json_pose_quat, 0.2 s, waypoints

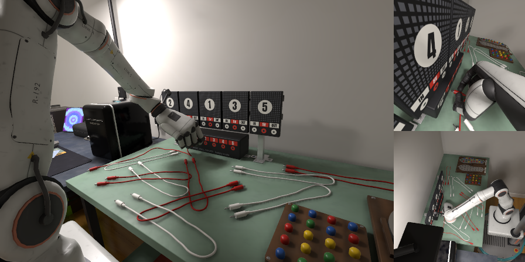R 634 87 815, 40 0 -92, 0 -100 0, 0, tips 24 53 155, 26 79 157, 9 65 88, -14 61 79, -31 59 72. Base. Camera 47 -379 1097, 77 58 -28, 59 -81 -6
{"arm": {"position": [0.634, 0.087, 0.815], "rotation": [0.001, -0.979, 0.002, -0.205], "gripper": 0.000, "thumb": [0.024, 0.053, 0.155], "index": [0.026, 0.079, 0.157], "middle": [0.009, 0.065, 0.088], "ring": [-0.014, 0.061, 0.079], "little": [-0.031, 0.059, 0.072]}, "base": [0.000, 0.000, 0.000]}

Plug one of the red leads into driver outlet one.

{"arm": {"position": [0.637, 0.086, 0.815], "rotation": [-0.002, -0.977, 0.006, -0.213], "thumb": [0.025, 0.061, 0.151], "index": [0.027, 0.071, 0.153], "middle": [0.009, 0.064, 0.089], "ring": [-0.014, 0.062, 0.079]}}
